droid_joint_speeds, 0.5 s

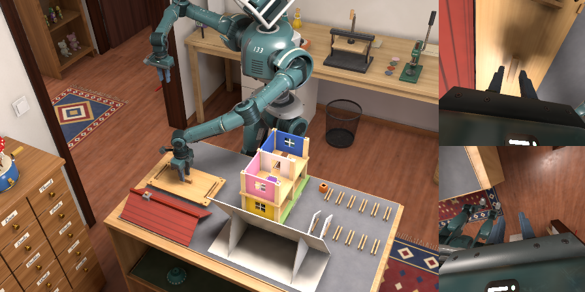R joints 121 52 -117 104 -73 84 17, 448 -259 286, 0 0 -100, 49 -87 0, 30. L joints 83 19 -110 53 -82 69 -27, 592 177 66, 0 0 -100, -86 -51 0, 32. Torso joints 489. Base. Camera 1100 1502 1419, -35 -68 -65, -86 51 -6

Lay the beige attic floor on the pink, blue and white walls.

[0.00, 0.00, 0.00, 0.00, 0.00, 0.00, 0.00, 0.73, -0.07, -0.04, 0.00, -0.09, -0.01, -0.05, -0.04, 0.95, 0.000, 0.000, 0.000, 0.000]
